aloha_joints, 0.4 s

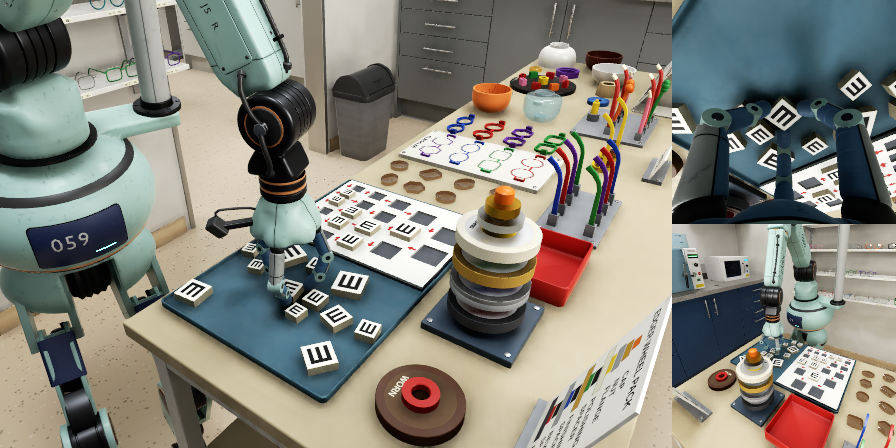R joints -28 36 112 -8 26 -96, 382 217 22, 0 0 -100, -66 75 0, 34, tips 0 -25 146, 22 13 146, -22 12 146. Torso joints 275. Base. Camera 905 -59 485, -70 48 -52, 57 82 -2
[-0.485, 0.621, 1.959, -0.147, 0.446, -1.682, 0.24, 0.000, -0.025, 0.146, 0.022, 0.013, 0.146, -0.022, 0.012, 0.146, 0.275, 0.000, 0.000, 0.000]

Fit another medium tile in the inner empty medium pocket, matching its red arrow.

[-0.495, 0.569, 1.961, -0.140, 0.499, -1.668, 0.14, 0.000, -0.021, 0.144, 0.015, 0.009, 0.143, -0.015, 0.009, 0.144, 0.275, 0.000, 0.000, 0.000]
